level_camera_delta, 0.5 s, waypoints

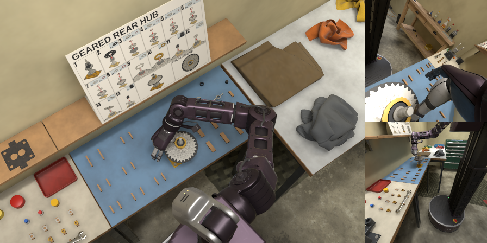R -69 1322 468, 0 100 -1, -65 0 -76, 81, tips 12 -7 104, 20 86 105, 6 86 106, -8 34 55, -18 33 50. Base. Camera 2256, -1 92 40, 100 1 0

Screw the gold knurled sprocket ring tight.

R546499517501495500482t501504501i500489500m500488500r500500500l500500500 B500500500
